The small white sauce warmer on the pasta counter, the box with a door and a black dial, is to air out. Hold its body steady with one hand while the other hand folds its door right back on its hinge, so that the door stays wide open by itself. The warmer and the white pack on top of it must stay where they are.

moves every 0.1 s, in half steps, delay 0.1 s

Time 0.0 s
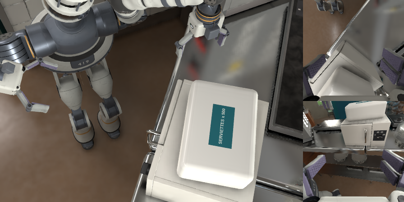C563 R434727374593536495490513401120e325743386 L541715403500600500591500541120e486689426

hold
R498490502 L498490502
R496472506498500498500e497476508 L497470508498500498500e498468526
R497452508496500498500e493452519 L495450512496500498500e500436554
R497444508e488434527 L497442510e508414580
R500460502e490436527 L500460500e527422580
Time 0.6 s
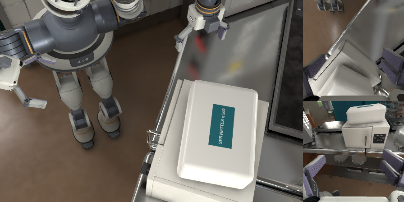C563 R434720375593535495490511401120e325739387 L540708405501600498591500541120e486684431

R505486490504500502500e495454518 L505486488502500502500e539448563
R505504486504502504500 L507508481504500502500e539476537
R503510490504502504500
R500506496
hold
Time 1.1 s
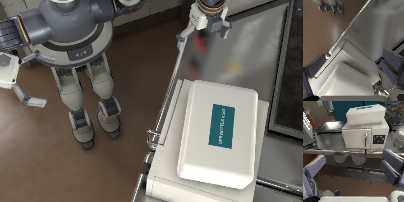C563 R435718374593537495490514401120e323730390 L541706403500600501591500542120e493673443

hold
R506500496 L483502491500502504500
R513500491500500500460 L462504481503506508500
R521500484500500502460 L433506467507510513500
R524500480500502504460 L417508463509512517500
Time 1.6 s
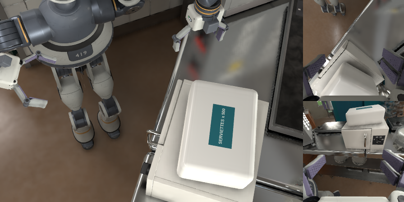C563 R436718373593537495490513401120e324729389 L536706401497600501592502539120e492673443

R532500473 L400510456510514523500
R536500469498502504460 L396512454508516527500e507506487
R540500469498502504460 L396510458506520530500e537498505
R541500467500504506460 L405508464505522532500e559500513
R545500464500504506460 L411504469503524532500e561508507
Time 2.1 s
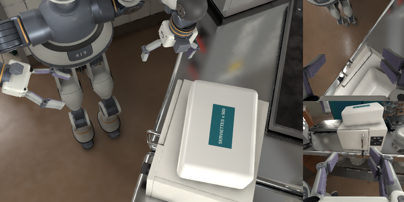C563 R444718366591541495488513402063e330722384 L513709391480597511595517528120e492675439

R547502460500504506460 L416506473499526534500e552512496
R549502458498504506468 L426504478497528532500e533512491
R551500458498504504500 L437504485492530531500
R553500460498504504500 L451504492490532527500
R551502458500504506500 L463506495488534523500
